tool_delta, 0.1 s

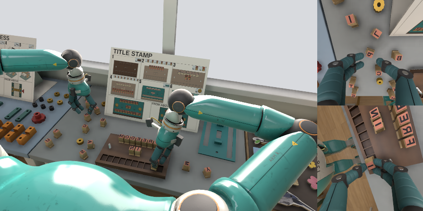R 4 586 440, -26 96 -12, 49 24 83, 12, tips 0 -15 145, 12 15 147, -12 13 145. L -304 588 698, 0 100 1, 95 1 -32, 28, tips 0 23 145, 12 -22 147, -12 -22 147. Base. Camera 1451, 1 63 78, 100 -1 0

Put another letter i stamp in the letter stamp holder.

R500500500500500500497t500502499i500497499m500501500 L500500500500500500501t500500500i500500500m500499500 B500500500
